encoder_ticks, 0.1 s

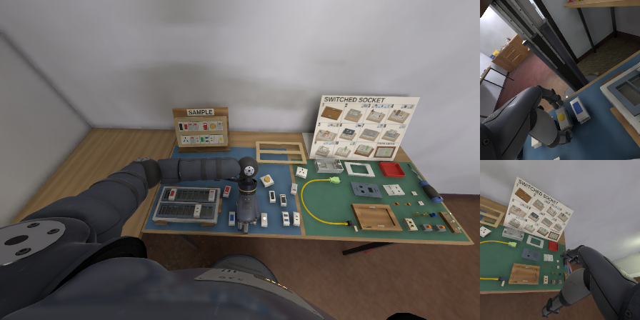R joints 88 112 -69 129 -97 73 -146, 360 -470 351, 0 0 -100, 97 -25 0, 96, tips 15 -12 123, 21 106 124, 4 106 125, -13 107 122, -28 104 102. L joints 49 25 -81 99 89 -90 -96, 310 49 29, 0 0 -100, 97 23 0, 53, tips 16 -13 124, 23 -81 125, 6 -81 125, -10 -40 66, -21 -39 59. Torso joints 753. Base. Camera 122 16 656, 59 14 -80, 23 -97 0
3052,3318,1264,3516,942,2883,385,96,15,-12,123,21,106,124,4,106,125,-13,107,122,-28,104,102,2606,2335,1130,3176,3064,1022,956,53,16,-13,124,23,-81,125,6,-81,125,-10,-40,66,-21,-39,59,753,0,0,2048

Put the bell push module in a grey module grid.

3052,3318,1264,3516,942,2883,385,96,15,-12,123,21,106,124,4,106,125,-13,107,122,-28,104,102,2606,2335,1130,3177,3064,1022,956,44,14,-18,124,23,-76,125,6,-76,125,-10,-40,66,-21,-39,59,753,0,0,2048
